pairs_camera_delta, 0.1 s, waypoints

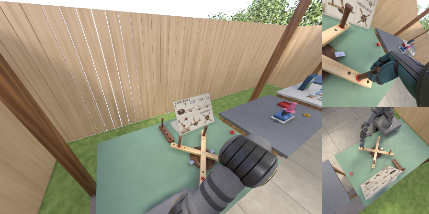R 453 282 651, 0 84 55, 56 -45 69, 11, tips 13 26 104, 17 49 104, 4 51 105. Base. Camera 728, 0 -84 -55

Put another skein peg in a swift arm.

position x=+0 y=+3 z=+2 grip=-11 thumb thumb_x=+1 thumb_y=+7 thumb_z=-2 index index_x=+0 index_y=-4 index_z=-2 middle middle_x=-1 middle_y=-2 middle_z=-1 | base forward=+1 left=+1 turn_left=+0.0
